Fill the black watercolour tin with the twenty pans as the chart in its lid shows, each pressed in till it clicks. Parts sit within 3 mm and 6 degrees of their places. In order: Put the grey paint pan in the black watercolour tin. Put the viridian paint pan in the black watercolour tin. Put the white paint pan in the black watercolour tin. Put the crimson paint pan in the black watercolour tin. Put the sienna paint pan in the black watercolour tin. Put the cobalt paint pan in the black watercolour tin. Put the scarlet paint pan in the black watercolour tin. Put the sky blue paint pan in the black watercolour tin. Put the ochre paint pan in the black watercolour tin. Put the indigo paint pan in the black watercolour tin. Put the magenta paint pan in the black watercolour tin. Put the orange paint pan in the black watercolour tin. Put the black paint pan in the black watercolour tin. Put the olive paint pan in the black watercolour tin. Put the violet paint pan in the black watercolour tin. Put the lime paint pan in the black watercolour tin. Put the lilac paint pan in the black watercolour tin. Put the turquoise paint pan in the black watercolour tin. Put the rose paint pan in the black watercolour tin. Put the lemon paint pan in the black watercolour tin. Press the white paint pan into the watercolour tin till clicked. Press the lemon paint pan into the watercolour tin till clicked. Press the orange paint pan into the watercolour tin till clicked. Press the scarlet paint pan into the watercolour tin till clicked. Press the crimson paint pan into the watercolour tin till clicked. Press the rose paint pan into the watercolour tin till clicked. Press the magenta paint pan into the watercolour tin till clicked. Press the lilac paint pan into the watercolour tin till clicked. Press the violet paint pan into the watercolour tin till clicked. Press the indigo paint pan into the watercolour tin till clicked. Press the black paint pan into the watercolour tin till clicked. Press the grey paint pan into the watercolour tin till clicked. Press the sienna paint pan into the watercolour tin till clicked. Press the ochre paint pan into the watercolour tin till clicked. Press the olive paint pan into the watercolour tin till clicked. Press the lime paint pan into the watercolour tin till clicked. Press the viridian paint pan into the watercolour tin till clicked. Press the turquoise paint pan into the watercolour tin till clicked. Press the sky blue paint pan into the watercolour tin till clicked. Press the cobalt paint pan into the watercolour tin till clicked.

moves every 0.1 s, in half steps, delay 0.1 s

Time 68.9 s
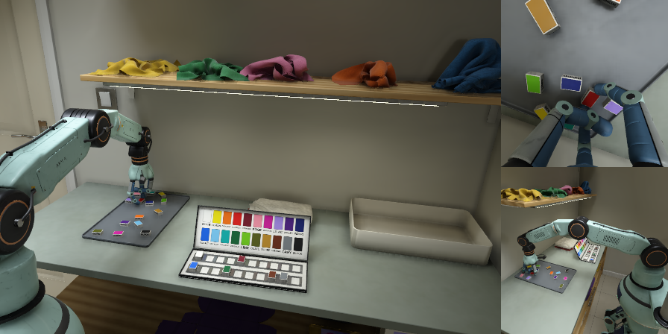C521 R399660570500600500402500519036t500528602i522512647m478512647e390568488

Ri494498498m506498498
Ri493498497m508498497
Ri491498497m509498497
Ri490498496m510498496
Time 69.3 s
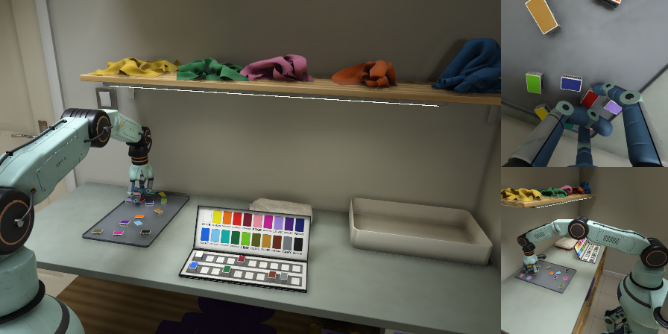C521 R399660570500600500402500519035t500528602i521511647m479511647e390568488

Ri490499497m511499496
hold
hold
R503482495
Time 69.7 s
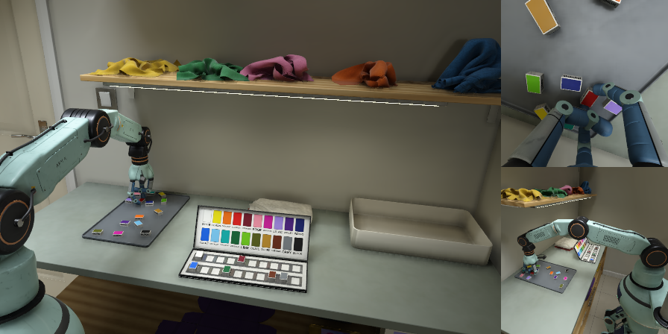C521 R399660570500600500402500519034t500528602i521511647m480511647e390568488

R508464486
R524460459
R539466430
R546478413
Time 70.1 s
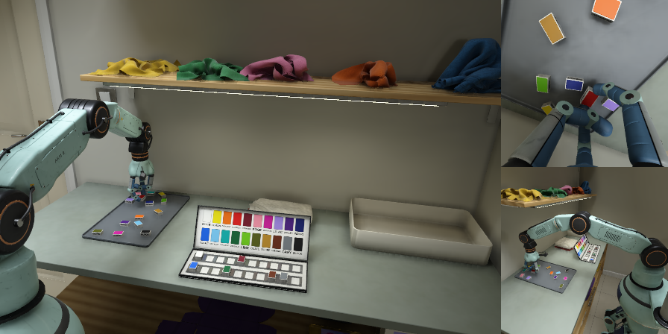C521 R401654565500600500402500519034t500528602i521511647m480511647e392559485

R547492407
R548498406
R550498407
R549500408
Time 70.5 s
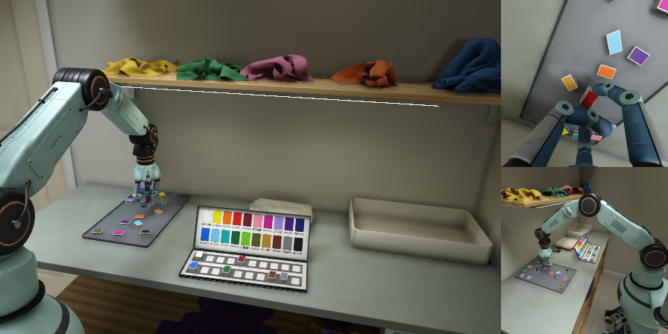C521 R412651546500600501402500519034t500528602i521511647m480511647e397539476

R549500408
R549500408
R549500408
R550498407
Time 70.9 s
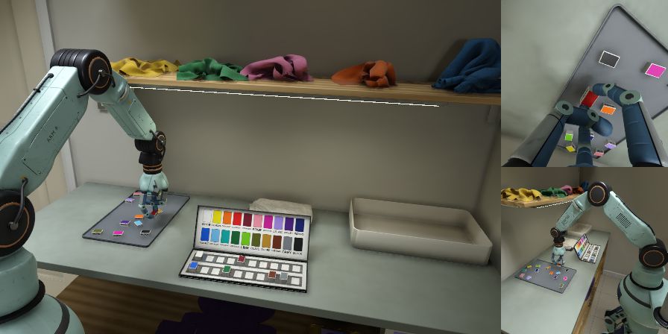C521 R423651525500600501402500519034t500528602i521511647m480511647e402528466

R548498410500500500500
R550500411
R554500411
R561500415
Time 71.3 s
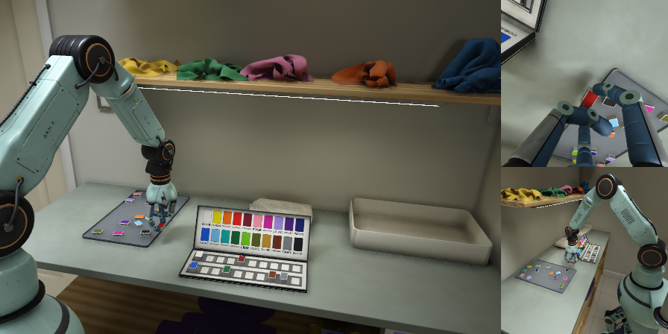C521 R434651505500600501402500519034t500528602i521511647m480511647e408521457

R568500424
R577500432
R583500442
R591500451
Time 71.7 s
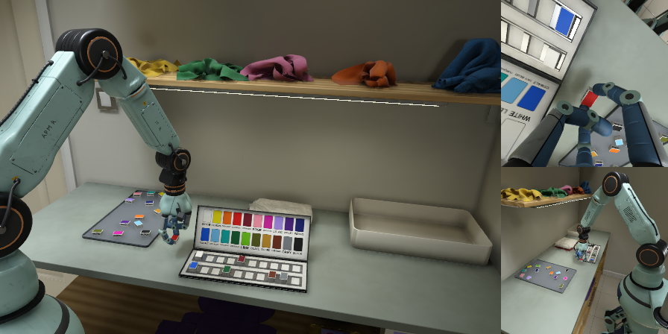C521 R449651488500600501402500519034t500528602i521511647m480511646e416518449

R597500462
R600500475500502500500
R601502485
R596506491
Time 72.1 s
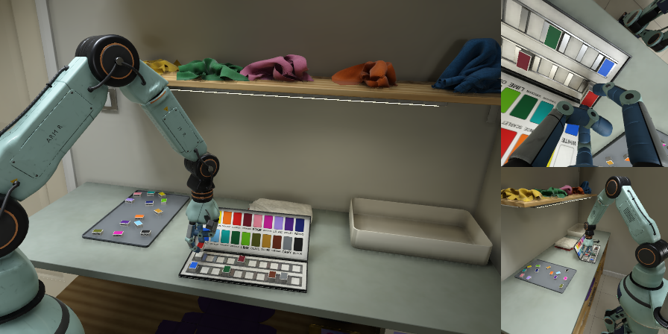C521 R470651479500600501402499519034t500528602i521511647m480511646e427522445

R587508493
R560514496
R533520499
R512514500
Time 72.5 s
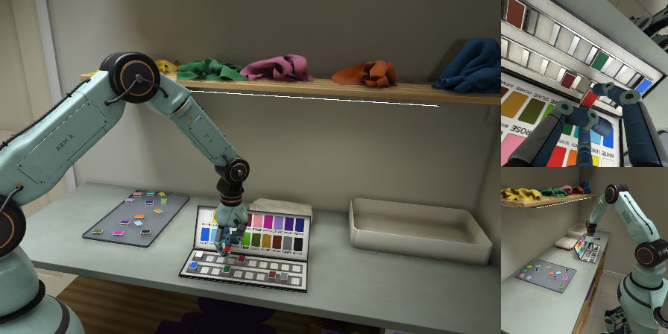C521 R489653478499600501402499519034t500528602i521511647m480511646e437529444

hold
R498500499
hold
R500502500
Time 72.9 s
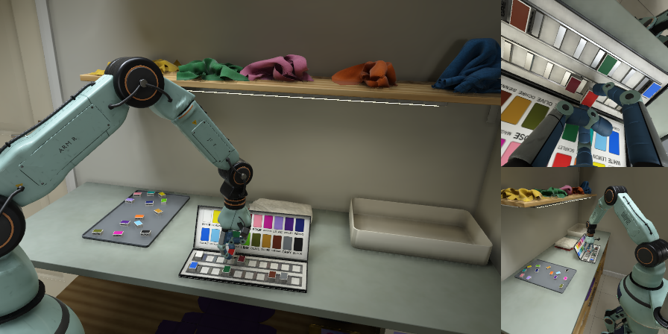C521 R490655477500600501402500519034t500528602i521511647m480511646e438531444

R499512502
R499524502498502499500
R502522501
R500516500
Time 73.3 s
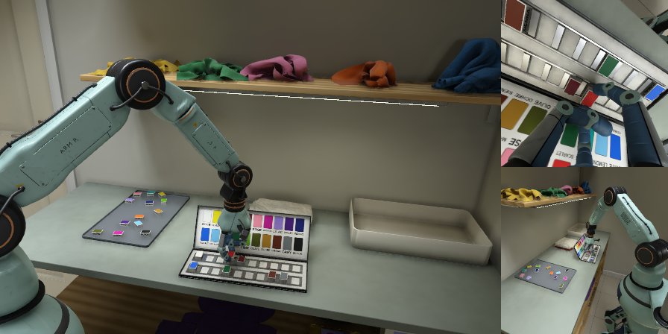C521 R490658477500600500402500520034t500528602i521511647m480511646e439533445

hold
R500502500
Ri498501500m501500500
Ri497501499
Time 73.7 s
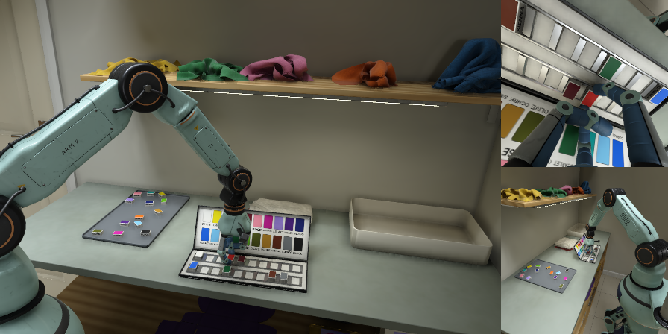C521 R490660477500600500402500520034t500528602i521511647m480511646e439534446

Ri506505500m494505500
R500502500i511508499m489508499
Ri513509499m489508498
Ri507504500m494503500
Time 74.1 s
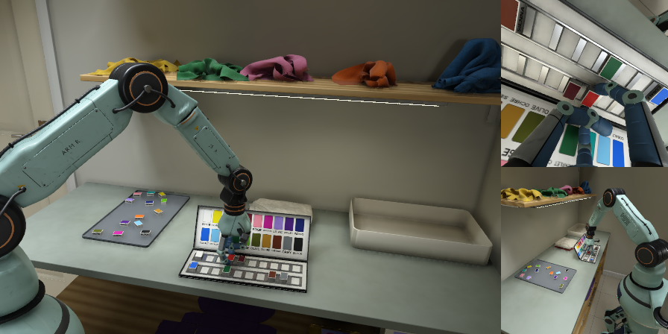C521 R490660477500600500402500520042t500528602i525515647m475515647e439534446

Ri500499500m501499500
Ri495496501m504496502
Ri495496501m506494502
Ri497498500m503498501
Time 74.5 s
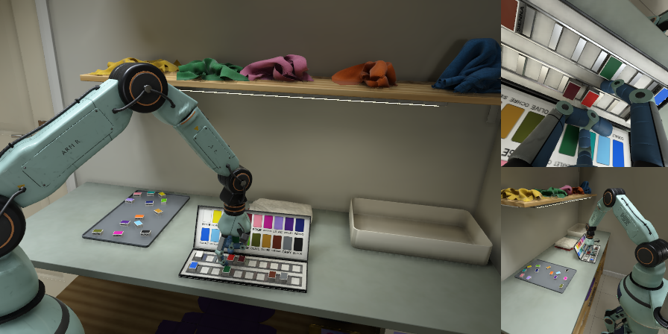C521 R490660478501600500402500520047t500528602i529517647m472516647e439534446

Rm500501500
hold
Ri500501500
Rm499501499
hold
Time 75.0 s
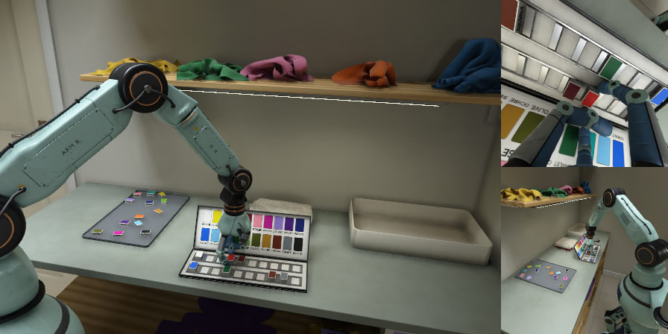C521 R490660478501600500402501520045t500528602i527516646m473516647e439534446

R500496500
R497482501
R488466500500496500500
R460460505500484500500
R430462512500472500500
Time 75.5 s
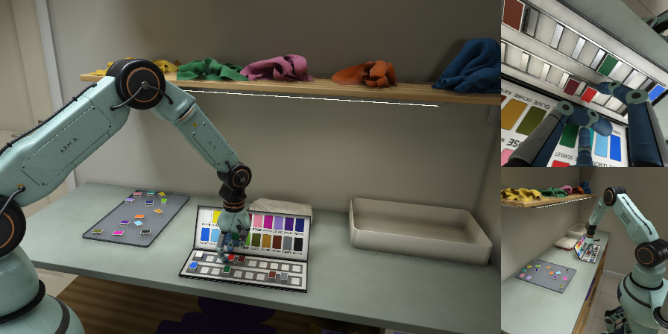C521 R489656478501600500402501519045t500528602i527516647m472516646e438531445

R411478517500466500500
R407494520499464502500
R408500527499464502500
R410500535501464503500
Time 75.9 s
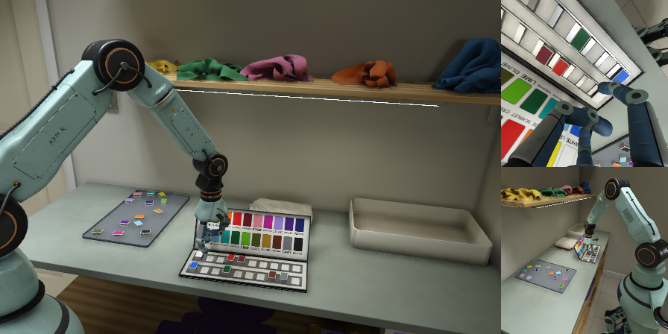C521 R471651481501600500400501495045t500528602i527516647m472516646e427522446

R415500543501464503500
R416500548499464502500
R420500553500466500500
R422500558502466501500
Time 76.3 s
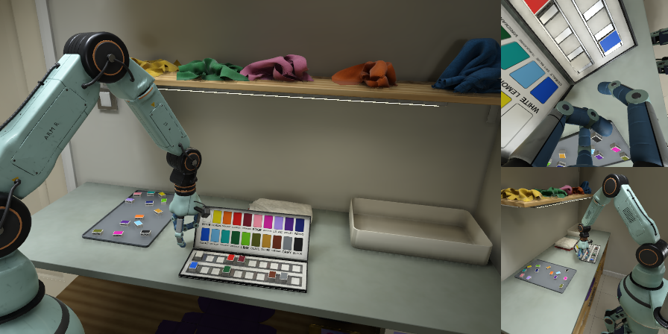C521 R452651490500600500405500468045t500528602i527516647m472516646e417520450

R424500562501466503500
R428500564499466502500
R428500567500472500500
R428500571502482501500
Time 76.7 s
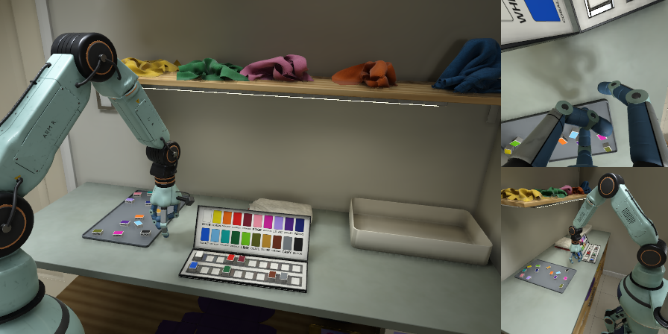C521 R435651503500600500417500445045t500528602i527516647m472516646e408521456

R426500570502492501500
R427502569
R430504568
R437506560
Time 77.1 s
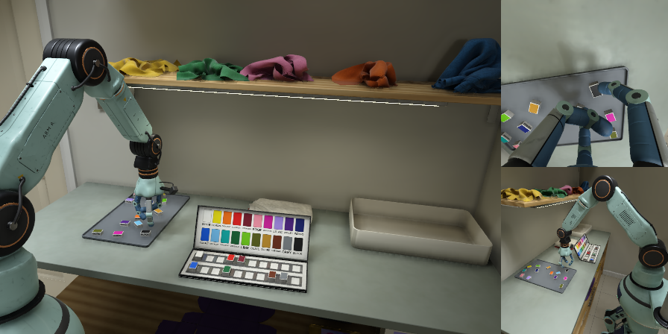C521 R419651519500600500422500438045t500528602i527516647m472516646e400524463

R457510542
R475514523
R489508510
hold
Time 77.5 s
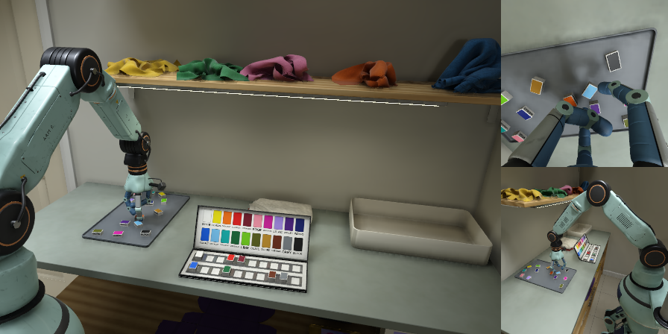C521 R409653529500600500422500438045t500528602i527516647m472516646e396529469

hold
R503500499
hold
hold
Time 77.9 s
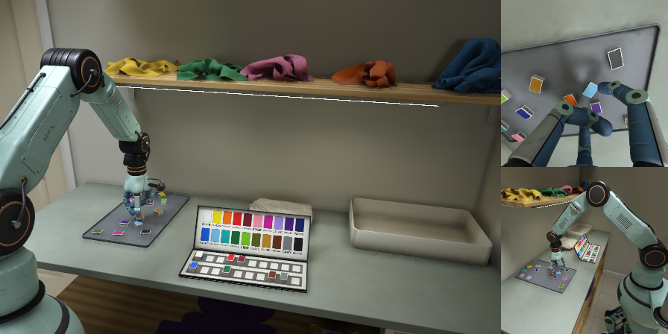C521 R408653529500600500422500438045t500528602i527516647m472516646e396529469

R501516498
R502530497498498499500
R501530498
R498524499500500500500
